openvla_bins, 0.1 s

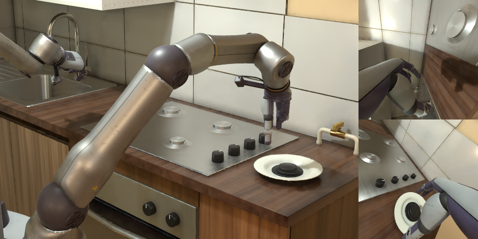R 245 33 1590, 1 95 32, 28 -31 91, 106, tips 16 -12 135, 28 115 137, 6 115 138, -11 31 88. L -384 -139 2042, -37 44 82, -81 28 -52, 42, tips 16 -7 137, 26 -94 138, 5 -36 98, -11 -31 88. Camera 654, 0 -95 -31

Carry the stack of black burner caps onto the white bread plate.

125 126 125 128 128 128 255 128 128 128 128 128 128 128 128 128 128 128 128 128 128 128 128 128 128 100 128 128 128 128 128 128 128 128 128 128 128 128
